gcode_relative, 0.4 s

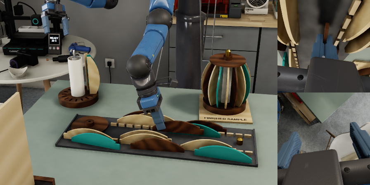R 549 24 1071, 3 53 -85, 85 43 31, 94. L 317 697 906, -28 17 -94, -51 -86 0, 5. Base. Camera 755 1780 1593, -28 -85 -43, -94 33 -2

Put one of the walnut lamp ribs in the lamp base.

T2 G91 G1 X14.1 Y-37.3 Z52.0 A1.8 B-6.7 C5.0 S0.0
